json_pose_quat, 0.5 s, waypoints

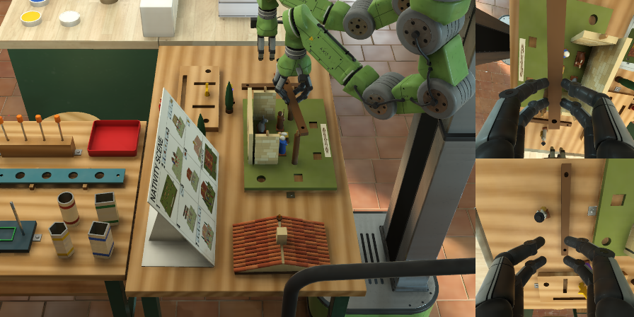R 406 -357 125, 0 0 -100, -1 100 0, 29, tips 18 -22 147, 18 23 146, -18 22 147, -18 -22 147. L 345 -46 199, 1 1 -100, 99 16 1, 16, tips 18 16 146, 18 -16 145, -18 -16 145, -18 16 145. Base. Camera 517 1375 1383, -1 -70 -71, -100 1 1
{"right": {"position": [0.406, -0.357, 0.125], "rotation": [0.002, 0.005, -1.000, 0.001], "gripper": 0.029, "thumb": [0.018, -0.022, 0.147], "index": [0.018, 0.023, 0.146], "middle": [-0.018, 0.022, 0.147], "ring": [-0.018, -0.022, 0.147]}, "left": {"position": [0.345, -0.046, 0.199], "rotation": [0.001, 0.649, 0.761, 0.005], "gripper": 0.016, "thumb": [0.018, 0.016, 0.146], "index": [0.018, -0.016, 0.145], "middle": [-0.018, -0.016, 0.145], "ring": [-0.018, 0.016, 0.145]}, "base": [0.000, 0.000, 0.000]}

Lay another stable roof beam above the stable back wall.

{"right": {"thumb": [0.018, -0.023, 0.147], "ring": [-0.018, -0.023, 0.147]}, "left": {"position": [0.330, -0.080, 0.184], "rotation": [-0.001, 0.711, 0.704, 0.003], "gripper": 0.001, "thumb": [0.018, -0.005, 0.136], "index": [0.018, 0.013, 0.130], "middle": [-0.018, 0.014, 0.131], "ring": [-0.018, -0.014, 0.130]}}
